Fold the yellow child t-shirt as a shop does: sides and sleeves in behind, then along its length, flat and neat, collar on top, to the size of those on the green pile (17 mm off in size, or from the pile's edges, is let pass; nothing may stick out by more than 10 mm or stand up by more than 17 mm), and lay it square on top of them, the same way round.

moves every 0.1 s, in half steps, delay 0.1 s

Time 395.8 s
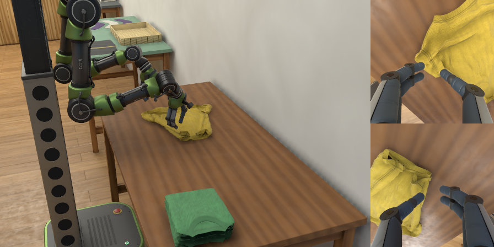C525 R488696663497599511439507421030t500476645i512523647m488523647e396659629 L453694731500600500596500472030t500524645i512477646m488477646e351657736

R508504483
R503502491497504500500
R500500497 L496500499500498500500
hold
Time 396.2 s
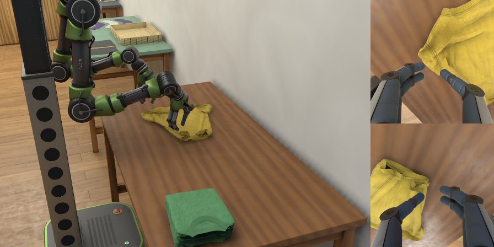C525 R490697661497599510436505424030t500476645i512523647m488523647e397660629 L450695729500600500597500476030t500524645i512477646m488477646e349657737

hold
R499502513499502499500t500501500i500498500m500498500 L494504503500502500500
R498506526496504499500t500504500i500496500m500495500 L490512505500504500500
R498512540494506497500 L486520506500506500500
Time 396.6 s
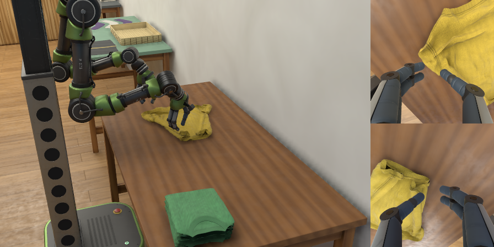C525 R490697662497600509435505424029t500476645i512522647m488522647e397660629 L450696729500600500597500476030t500524645i512477646m488477646e349657737

R500516547494508497500t500500501i500499500m500499500 L483524509500508500500
R500522550491508497500t500504499i500496499m500497499 L480530509500510500500
R500524550491510497500t500502500i500499500m500499500 L482534510500512500500
R500528544490510496500t500505498i500496499m500496499 L483538509500514500500
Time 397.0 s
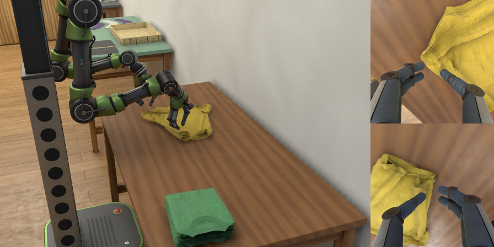C525 R490701670498600504432502427021t500480645i512518646m488518646e399660627 L447701731500600500595500470030t500524645i512477646m488477646e345655736

R498532537491510497500t500509497i500493498m500493498 L485540508501512499500
R498534526494508497500t500499501i500500501m500501501 L486542506501510499500
R498536517496506499500i500502501 L489542506
R499536510499504499500m500504501 L492540506500504500500
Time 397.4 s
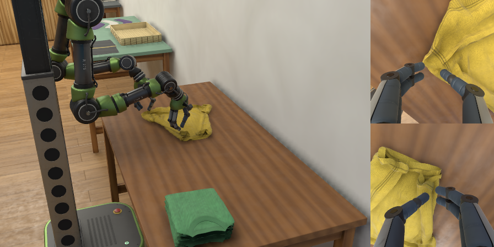C525 R490705675500600500428500430014t500484644i512515646m488515646e400660626 L445706732500600500594500465030t500524645i512477646m488477646e343655735

R499536507 L493540504
R499534504500502500500 L494536503500502500500
R499528501 L496530502500502500500
R497520500500502500500 L497520500
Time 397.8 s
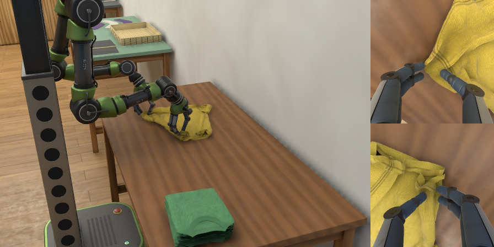C525 R490712676500600499427499431021t500480646i512518647m488518646e400660626 L444713733500600500593500463030t500524645i512477646m488477646e342654734

hold
hold
hold
hold
R503500503t500506500i500495500m500496500 L501500499t500495500i500504500m500504500
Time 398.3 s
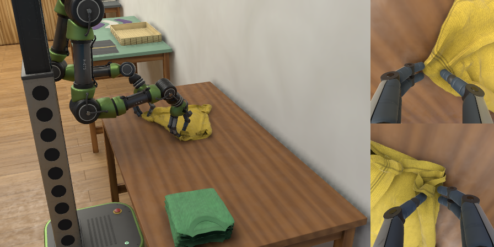C525 R490713676500600499427499432021t500480646i512518647m488518646e400660626 L444715733500600500593500463030t500524645i512477646m488477646e342654734

R504500504 L504500496
R506498505i500495500m500496500 L507500496
R506498505t500506500i500495500m500496500 L507500496t500495500i500504500m500504500
R506498505t500506500i500495500m500496500 L507500496t500496500i500504500
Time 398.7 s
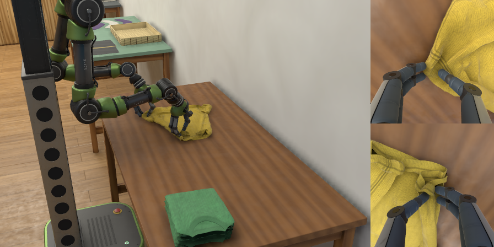C525 R491713677500600499427499432010t500487646i512513647m488514646e401660627 L445715732500600500593500463021t500519645i512481646m488481646e343655735

R506500505t500506500i500495500m500496500 L507500496t500496500i500504500m500504500
R504500504t500506500i500494500m500495500 L507500496t500496500i500504500m500504500
Rt500506500i500494500m500495500 L507500496t500496500i500504500
R501498501t500506500i500494500m500495500 L507500496t500496500i500504500m500504500
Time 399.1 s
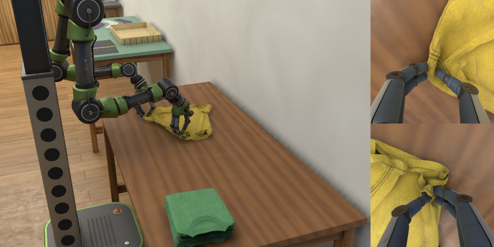C525 R492713678500600499427499432000t500492646i512508647m488510647e402660627 L447715732500600500593500463012t500514645i512485646m488485646e344655735

Rt500506499i500493499m500494500 L507500496t500496500i500504500m500504500
Rt500503498i500492498m500493499 Lt500496500i500504500
Ri500496498m500492499 Li500504500m500504500
Rt500503498i500496498m500491498 Lt500496500i500505500m500504500
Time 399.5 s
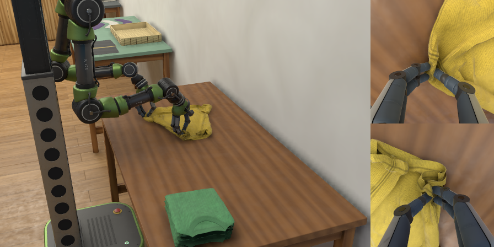C525 R492713678500600499427499432000t500491647i512507648m488508648e402660627 L448715731500600500593500463004t500509645i512489647m488488646e345655735

Rt500506498i500495498m500496498 L500500500t500496501i500505500m500504501
Rt500511495i500491496m500493496 Li500505500m500504500
Rt500516493i500487495m500490495 Lt500495500i500506500m500505500
Rt500519490i500485493m500487493 Lt500494499i500507499m500507499
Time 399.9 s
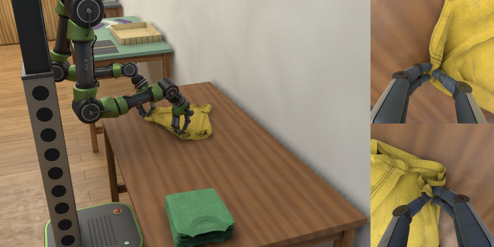C525 R492713678500600499427499432000t500492647i512506648m488507647e402660627 L448714731500600500593500463000t500507646i512491648m488491647e345655735

Rt500518491m500487494 Lt500498499i500508499
Li500504498m500507499
Lt500496498i500505497m500503498
R497498497 L499500501t500490496i500509496m500507497
R493492496 L499496501t500484493i500513495m500510495
R488486492503498500500 L497492503t500482491i500515493m500513494
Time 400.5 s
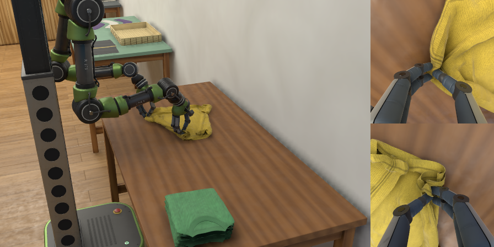C525 R492713678500600499427499432000t500493646i512506648m488506647e402660627 L448714731500600500593500463000t500508646i512492648m488493647e345656735

R486480489 L496488502
R481476485503498500500 L496486502500498500500
R478474485503498500500 L496482504
R475474482501496501500 L496482504
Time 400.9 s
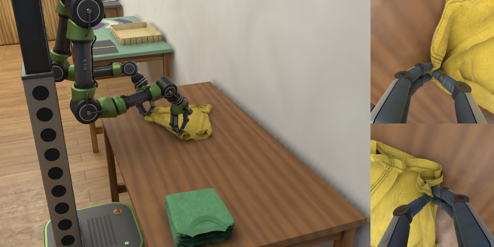C525 R489710676500600501427500431000t500493646i512505648m488506647e399660626 L447713732500600500593500463000t500507646i512493648m488493647e345655735

R473474482501496501500 L496480507
R471476481503496503500 L496478507500498500500
R467478480504496501500 L497478509
R467480477504496501500 L499476510
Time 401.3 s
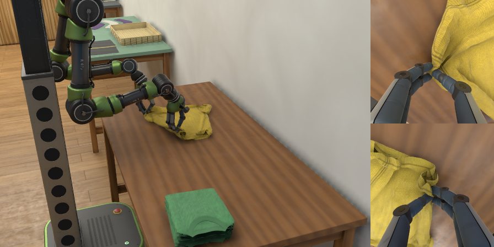C525 R486706674499600502429501430000t500493646i512505647m488506647e396659624 L447710733500600500593500464000t500507646i512493648m488493647e345655734

R464484477504496501500 L500476511
R464488477 L500478511500498500500
R463490478501496501500 L500480511
R464492480501496501500 L500480511
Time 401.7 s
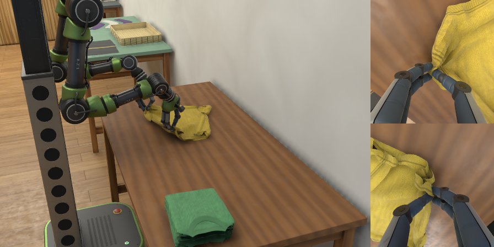C525 R480703670498600504430502428000t500493646i512505647m488506647e388657622 L447706735500600500594500465000t500507646i512493648m488493647e345655733

R467494480503494500500 L500480511
R470496483 L502482510
R474498484503496500500 L502486507500498500500
R480498489 L500490506
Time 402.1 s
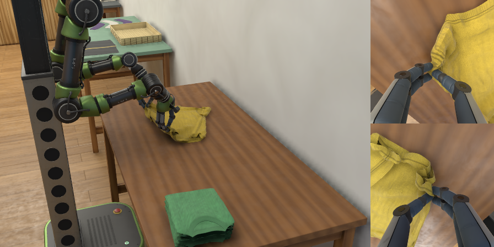C525 R474702667498600506432503426000t500493646i512505647m488506647e382656621 L447703736500600500594500465000t500507646i512493648m488493647e346656732

R487498493
hold
L500498500
hold
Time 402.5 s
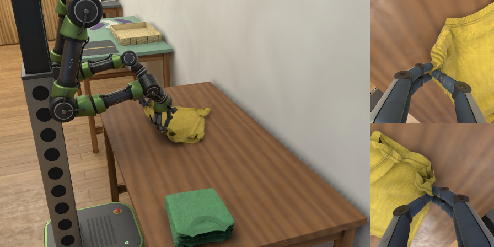C525 R472702666498600506433503426000t500493646i512505647m488506647e381655621 L447702737500600500594500466000t500507646i512493648m488493647e346656732

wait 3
R499500499t500514492i500488494m500490495
R497502497t500504496i500498497m500499498
R494504497t500491499i500510499m500509500
R493504496t500486500i500515500m500514500
R490506496t500484501i500516501m500515501
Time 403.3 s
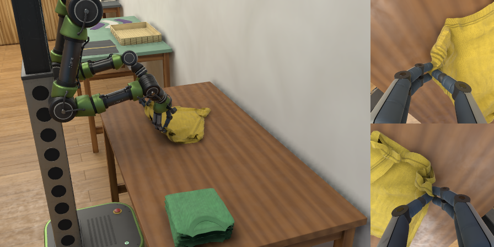C525 R472703665498600506433503426000t500493645i512507646m488507646e380655621 L448702737500600500594500466000t500507646i512493648m488493647e346656732

R489508495t500490500i500509500m500509500
R489510495t500497500
R487512493
R483516492m500499500
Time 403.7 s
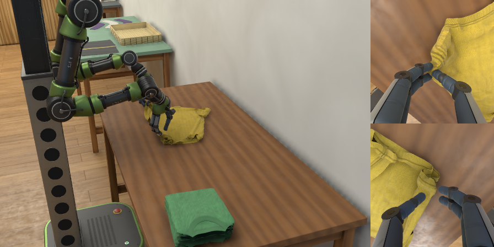C525 R471704665498600506433503426025t500478645i512520646m488520646e379654620 L448702737500600500594500466000t500507646i512493648m488493647e346656732

R478520491m500499500
R474522489
R470522488
R463520487
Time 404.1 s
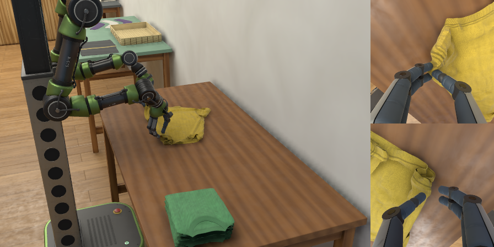C525 R468707663498600506433503426024t500479645i512520646m488520646e375653620 L448702737500600500594500466000t500507646i512493648m488493647e346656732

R461518486
R461510486
R466502487
R471490490
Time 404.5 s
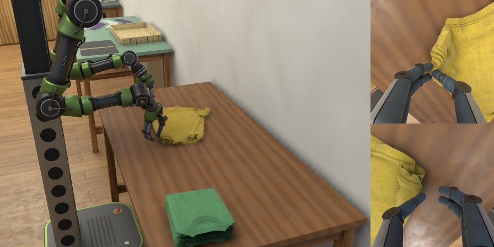C525 R462710661498600506433503426024t500479645i512520646m488520646e369650618 L447702737500600500594500466000t500507646i512493648m488493647e346656732

R481482491
R491472495
R500464497
R507460498
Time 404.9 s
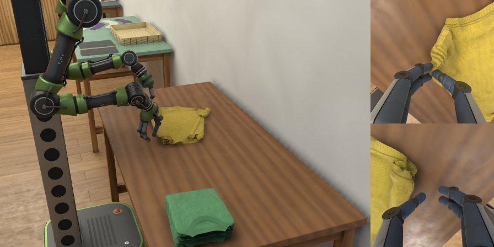C525 R458707660498600506433503426024t500479645i512520646m488520646e366648617 L447702737500600500594500466000t500507646i512493648m488493647e346656732

R510458498
R511460500
R510464501
R507476501
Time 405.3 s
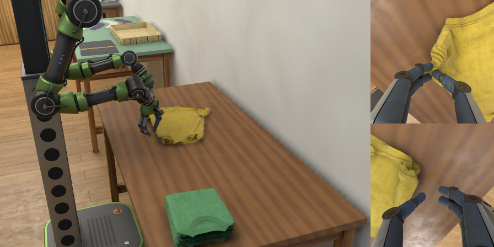C525 R460700659498600506433503426024t500479645i512520646m488520646e367649618 L447702737500600500594500466000t500507646i512493648m488493647e346656732

hold
hold
hold
R509500503497502500500
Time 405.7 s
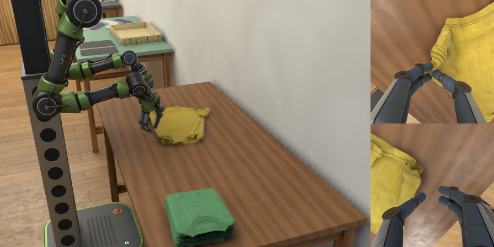C525 R460698660498600506433503426024t500479645i512520646m488520646e367649618 L447702737500600500594500466000t500507646i512493648m488493647e346656732

R517502508t500504499i500498500m500498500
R529506513496504499500t500501500i500499500m500499500
R534512516494506497500t500505498i500497499m500497499
R534516516491508497500t500499500i500499500m500501500
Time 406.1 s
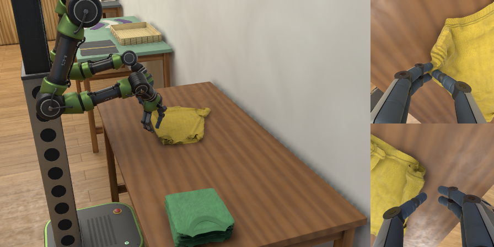C525 R463699661498600505432502427021t500481645i512519646m488519646e370651618 L447702737500600500594500466000t500507646i512493648m488493647e346656732

R530520515491510497500m500501500
R523526513494508497500t500498501m500501501
R517530511496506499500
R512536508499504499500
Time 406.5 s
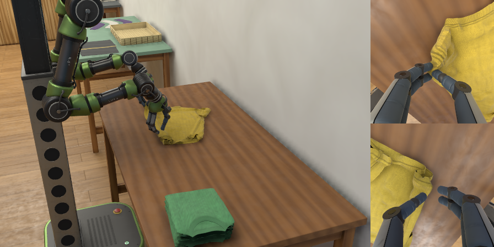C525 R468702663499600500428500430022t500480645i512519646m488519646e377653617 L448702737500600500594500466000t500507646i512493648m488493647e346656732

R509538505499504499500
R506536505
R503532503
R501522501
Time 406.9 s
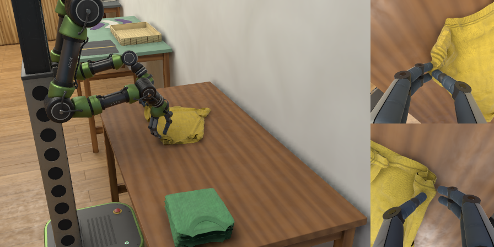C525 R470709664500600499427499432022t500480645i512519646m488519647e379654617 L448702737500600500594500466000t500507646i512493648m488493647e346656732

R500512500
hold
hold
hold
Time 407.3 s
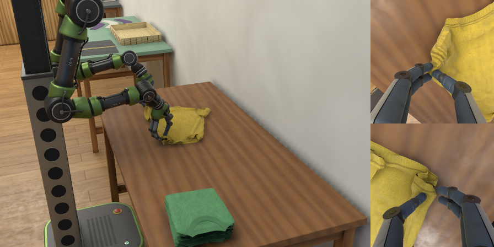C525 R470711664500600499427500432022t500480645i512519646m488519647e379654617 L448702737500600500594500466000t500507646i512493648m488493647e346656732

R501500501t500504500i500497500m500495499
R504500504i500496500m500494499
R507498507t500504500m500495500
R507498507t500504500i500496500m500496500
R506498505t500504500i500496500m500496500
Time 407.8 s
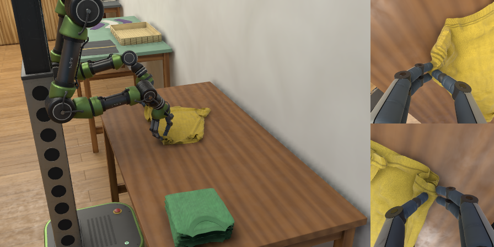C525 R471711665500600499427500432014t500484645i512515646m488514646e380654617 L448702737500600500594500466000t500507646i512493648m488493647e346656732

R506500505t500504500i500496500m500495500
Rt500504500i500496500
Rt500504500i500496500m500496500
Rt500504500i500496500m500495500
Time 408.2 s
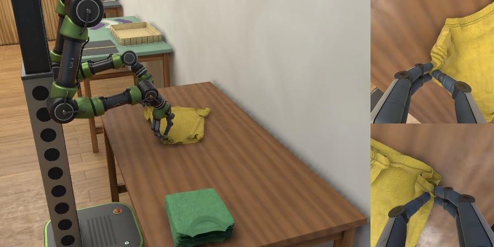C525 R472711666500600499427500432005t500489645i512511646m488510647e381655617 L448702737500600500594500466000t500507646i512493648m488493647e346656732

Rt500504500i500496500m500495500
Rt500505500i500495500m500495500
Rt500505500i500495500m500495500
Rt500505500i500495500m500495500
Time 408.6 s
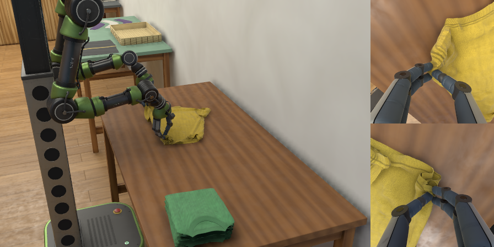C525 R472711666500600499427500432000t500493646i512508647m488505647e381655617 L448702737500600500594500466000t500507646i512493648m488493647e346656732

Rt500506500i500493500
Rt500504499i500495499m500498499
Rt500509496i500492496m500494497
Rt500515493i500487494m500489495
R500496500t500518491i500484493m500486494 L500498500
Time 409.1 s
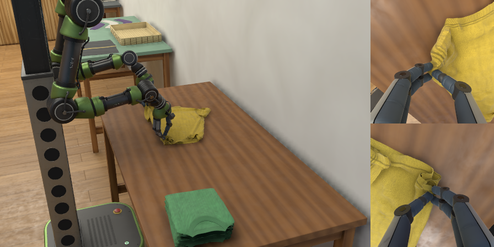C525 R472711666500600499427500432000t500494647i512507648m488502647e381655617 L448702737500600500594500466000t500506646i512493648m488493647e346656732

R501490501501500501500i500484493 L503494503
R504482501t500517491 L504490504
R506476500504498501500 L507486504
R507472498 L509484505
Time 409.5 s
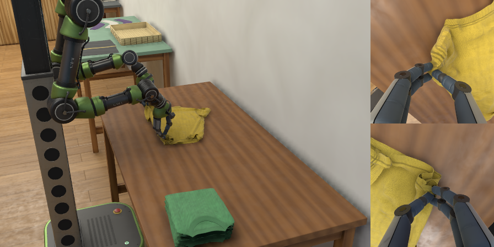C525 R472709666499600500427500432000t500495647i512507648m488500647e382655618 L448701737500600500594500466000t500506646i512493648m488493647e347656732

R507468498504498501500 L510480504
R508464500504498501500 L511478505
R510462498506498503500 L511478505
R511460500506496503500 L516476507
